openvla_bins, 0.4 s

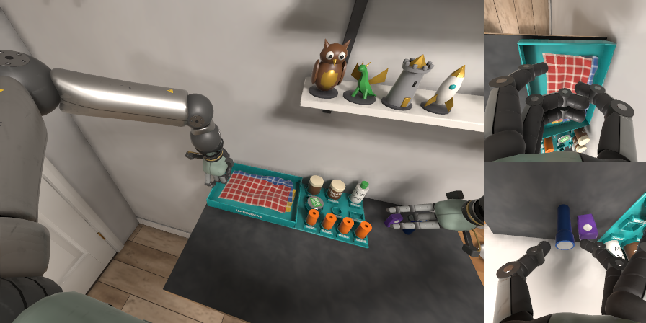R 548 171 631, 0 34 94, -100 0 0, 43, tips 0 -31 145, 23 102 129, 0 29 147, -23 102 129. L -68 50 724, 10 48 87, 30 -85 44, 0, tips 0 22 137, 23 -32 146, 0 20 110, -23 20 110. Base. Camera 651, 0 -72 -69

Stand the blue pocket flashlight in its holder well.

128 131 131 128 128 128 86 128 128 128 128 128 128 128 128 128 128 128 128 128 128 128 128 128 128 0 128 128 128 128 128 128 128 128 128 128 128 128 128 128 128
